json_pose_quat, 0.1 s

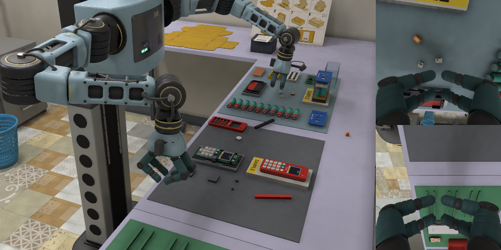R 372 -417 928, 0 -12 -99, 100 0 0, 7, tips 19 -12 110, 19 12 109, -19 12 109, -19 -12 109. L 458 446 837, -12 -1 -99, 10 -100 0, 8, tips 19 12 109, 19 -12 109, -19 -12 109, -19 12 109. Base. Camera 713 -1099 1492, -34 81 -48, 92 39 0
{"right": {"position": [0.372, -0.417, 0.928], "rotation": [0.043, 0.705, 0.706, -0.046], "gripper": 0.007, "thumb": [0.019, -0.012, 0.110], "index": [0.019, 0.012, 0.109], "middle": [-0.019, 0.012, 0.109], "ring": [-0.019, -0.012, 0.109]}, "left": {"position": [0.458, 0.446, 0.837], "rotation": [0.004, 0.997, 0.048, -0.060], "gripper": 0.008, "thumb": [0.019, 0.012, 0.109], "index": [0.019, -0.012, 0.109], "middle": [-0.019, -0.012, 0.109], "ring": [-0.019, 0.012, 0.109]}, "base": [0.000, 0.000, 0.000]}

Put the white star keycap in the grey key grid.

{"right": {"gripper": 0.008, "thumb": [0.019, -0.013, 0.109], "middle": [-0.019, 0.011, 0.108]}, "left": {"position": [0.461, 0.447, 0.825], "middle": [-0.019, -0.011, 0.108], "ring": [-0.019, 0.011, 0.109]}}
